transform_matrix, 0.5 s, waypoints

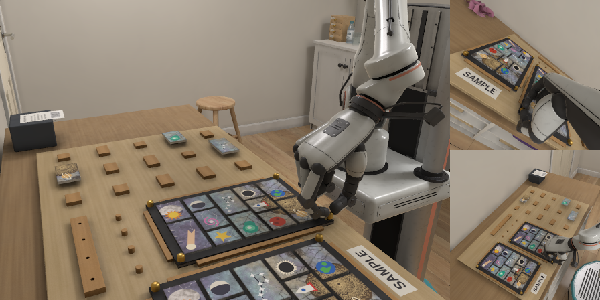R 445 314 31, 0 0 -100, 100 -4 0, 0, tips 25 53 155, 27 79 157, 9 64 89, -15 61 79, -31 59 72. Base. Camera 910 820 442, -41 -82 -39, -89 45 0
matrix: 0.036 0.999 0.005 0.445 0.999 -0.036 0.005 0.314 0.005 0.004 -1.000 0.031; gripper: 0.000; thumb: 0.025 0.053 0.155; index: 0.027 0.079 0.157; middle: 0.009 0.064 0.089; ring: -0.015 0.061 0.079; little: -0.031 0.059 0.072
base: 0.000 0.000 0.000

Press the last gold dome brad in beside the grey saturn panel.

matrix: 0.034 0.999 0.009 0.448 0.999 -0.034 0.000 0.311 0.001 0.009 -1.000 0.032; thumb: 0.027 0.064 0.149; index: 0.028 0.069 0.152; ring: -0.014 0.060 0.080; little: -0.030 0.059 0.073
